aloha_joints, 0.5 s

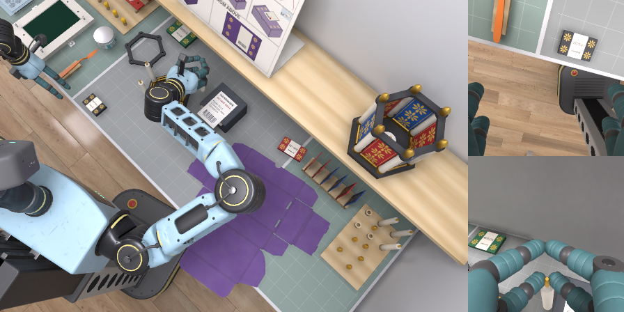R joints 116 37 -108 118 -133 70 0, 574 -79 253, 86 6 -51, 7 -100 1, 0, tips 19 -8 130, 19 7 129, -19 10 131, -19 -8 131. L joints 5 92 15 133 -75 103 -45, 326 323 189, 0 0 -100, 0 -100 0, 112, tips 19 66 131, 19 -66 131, -19 -66 131, -19 66 131. Torso joints 628. Base. Camera 162 -431 1154, 24 14 -96, 50 -87 0
[0.094, 1.604, 0.254, 2.320, -1.306, 1.801, -0.788, 1.00, 0.019, 0.066, 0.131, 0.019, -0.066, 0.131, -0.019, -0.066, 0.131, -0.019, 0.066, 0.131, 2.033, 0.643, -1.882, 2.065, -2.329, 1.215, 0.006, 0.00, 0.019, -0.008, 0.130, 0.019, 0.007, 0.129, -0.019, 0.010, 0.131, -0.019, -0.008, 0.131, 0.628, 0.000, 0.000, 0.000]

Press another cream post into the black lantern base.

[0.095, 1.598, 0.252, 2.321, -1.309, 1.803, -0.787, 1.00, 0.019, 0.066, 0.131, 0.019, -0.066, 0.131, -0.019, -0.066, 0.131, -0.019, 0.066, 0.131, 1.877, 0.249, -1.876, 1.729, -2.418, 1.123, 0.053, 0.00, 0.019, -0.004, 0.128, 0.019, 0.000, 0.127, -0.019, -0.002, 0.127, -0.019, 0.004, 0.126, 0.628, 0.000, 0.000, 0.000]
